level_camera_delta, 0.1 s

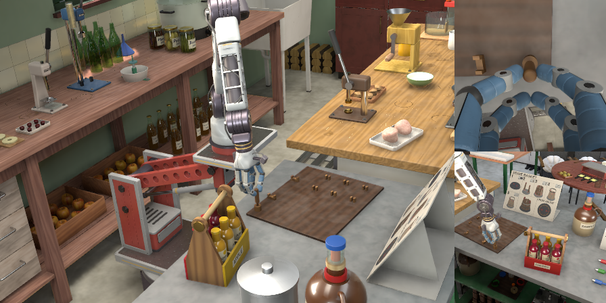R 2 1023 1762, 11 99 -9, -63 0 -77, 13, tips 19 -15 147, 18 14 147, -18 8 147, -18 -7 147. Base. Camera 1110, -4 44 90, 100 8 0

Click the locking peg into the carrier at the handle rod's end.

R499469497501508500487t500514494i500481492m500484491r500516491 B500500500
